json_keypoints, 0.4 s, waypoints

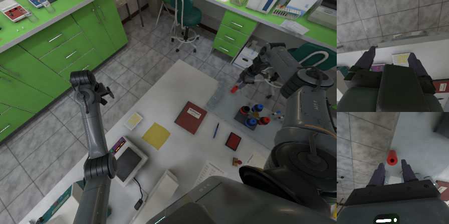R 369 -734 108, 0 1 -100, -77 64 0, 46. L 663 146 228, 14 10 -98, 4 -99 -10, 94. Camera 208 -28 813, 31 -18 -93, -50 -86 0
{"right": {"points": [368.6, -735.1, 228.3, 394.2, -755.4, 108.2, 343.2, -713.1, 108.5]}, "left": {"points": [646.0, 133.3, 346.3, 664.8, 89.0, 222.4, 660.4, 202.4, 233.8]}}

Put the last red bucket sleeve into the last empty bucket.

{"right": {"points": [368.8, -736.0, 205.1, 394.4, -757.3, 85.2, 343.4, -715.0, 85.1]}, "left": {"points": [645.8, 133.1, 346.2, 664.6, 88.7, 222.3, 660.2, 202.1, 233.6]}}
